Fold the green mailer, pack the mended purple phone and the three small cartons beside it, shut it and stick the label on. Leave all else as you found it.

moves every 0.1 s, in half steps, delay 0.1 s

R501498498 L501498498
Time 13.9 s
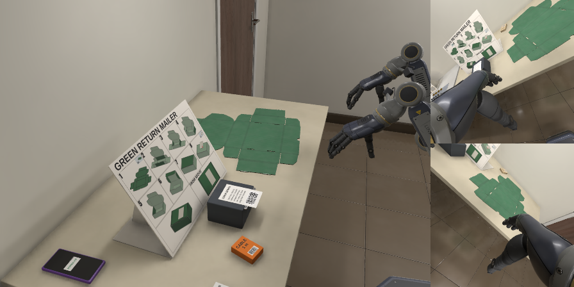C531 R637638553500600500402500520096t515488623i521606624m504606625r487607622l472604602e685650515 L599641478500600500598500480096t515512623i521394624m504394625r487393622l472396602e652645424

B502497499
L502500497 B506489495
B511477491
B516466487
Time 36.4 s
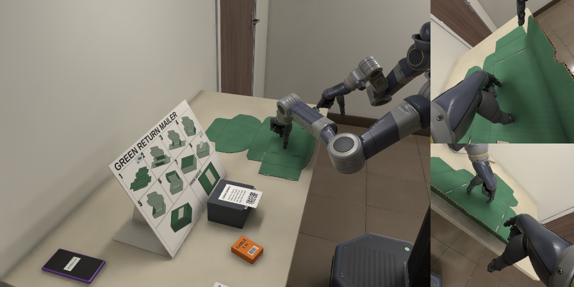C531 R614658579497600501404497527069t516490624i516604624m506544574r490541566l479539560e681654619 L563676559499600501499501400051t515499625i514410626m506457573r490459564l479461559e588631461

R566510549497490486500
R545538538497492489500e599508478
R519564527498496492500e591506468
R498580520e574502470
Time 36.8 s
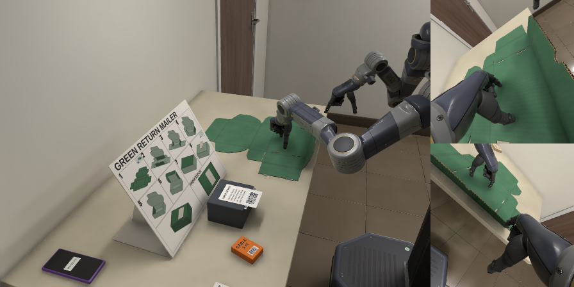C531 R628663589507600498402508520071t515488623i515605624m506544574r490541566l479539560e708656614 L563676559499600501499501400051t515500625i514410626m506457573r490459564l479461559e588631461

R484580511
R470546512
R458506519500498500500
R454490522
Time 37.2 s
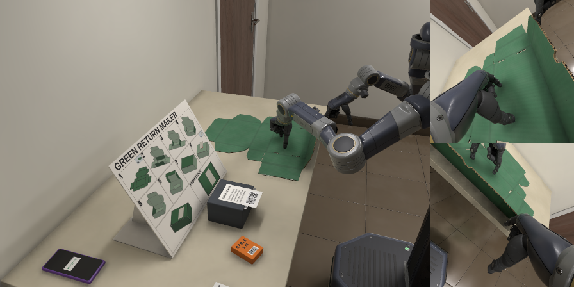C531 R624676593509600498402509520071t515488623i515605624m506544574r490541566l479539560e710657612 L563676559499600501499501400051t515500625i514410626m506457573r490459564l479461559e588631461

R454490519500496500500t500501501i500499501
R452494514502494501500t501500500i500501500
R450496505501494503500t501502500i500499500
R449496495501492503500
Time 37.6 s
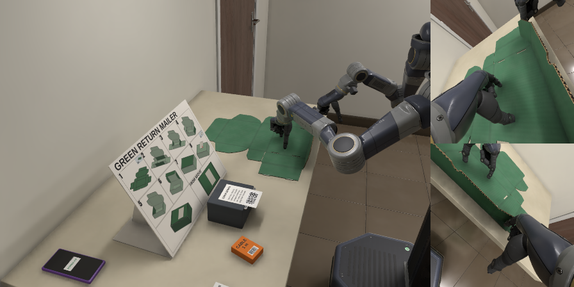C531 R615674596509600499402509516071t515488623i515604624m506544574r490541566l479539560e701657615 L563676559499600501499501400051t515500625i514410626m506457573r490459564l479461559e588631461

R453494486501492503500t500507502i500497501
R463490480500500504500i500493502
R473484475500508507500t499514504i500484503m500500498r500500498l500500498
R477482472501512505500t500525503i501473502m500500497r500500497l501500497
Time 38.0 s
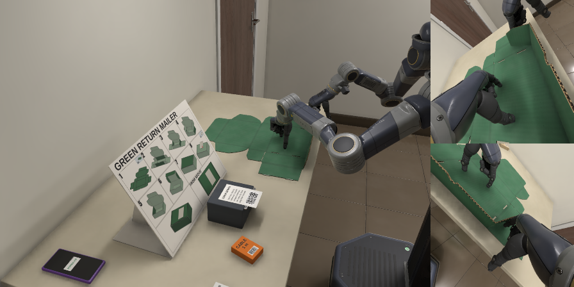C531 R605672594507600499401507513064t515493624i515600626m506544574r490541566l479539560e692655618 L563676559499600501499501400051t515500625i514410626m506457573r490459564l479461559e588631461

R476484470501514505500t500528502i501472500m500500497r500500497
R476488470501516505500t501530498i502472497m500500497r500500497l501501497
R478494466501516505500t501521496i501482496m500500497r500500497
R479498464501516503500t502516494i502487495m500500497r500500497l500500498
